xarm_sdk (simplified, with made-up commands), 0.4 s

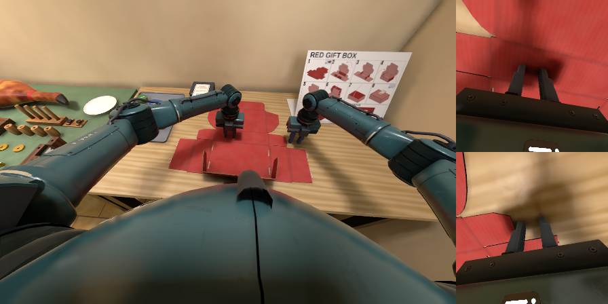R 567 -233 13, 1 -3 -100, 1 -100 3, 26. L 563 57 15, 6 0 -100, 1 -100 0, 26. Base. Head 7 55. Camera 99 9 534, 58 7 -81, 12 -99 0
right.set_servo_cartesian([566.6, -233.1, 12.8, 178.3, -0.5, 0.4])
right.set_gripper_position(199)
left.set_servo_cartesian([563.1, 57.4, 15.3, -179.8, -3.2, 0.6])
left.set_gripper_position(199)
base.move(0.0, 0.0, 0.0)
head.move(7.0, 54.6)

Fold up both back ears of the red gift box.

right.set_servo_cartesian([567.3, -216.9, 14.4, 178.2, -0.5, 0.5])
right.set_gripper_position(200)
left.set_servo_cartesian([562.2, 57.2, 6.3, -179.8, -3.0, 0.5])
base.move(0.1, 0.0, 0.0)
